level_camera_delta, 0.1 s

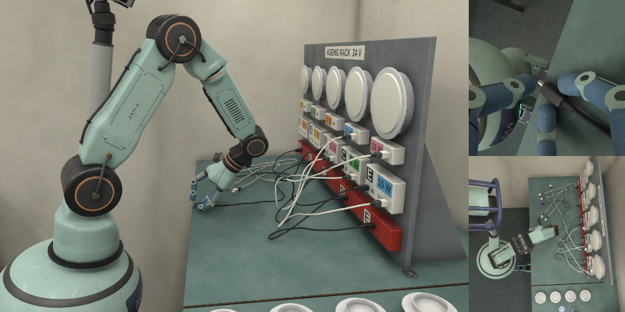R -123 432 988, -66 75 11, 74 67 -12, 24, tips 0 -20 147, 17 10 146, -17 10 146. Base. Camera 1252, -1 29 96, 100 4 0

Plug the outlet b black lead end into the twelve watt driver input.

R500504500500500500501t500500500i500500500m500500500 B500500500
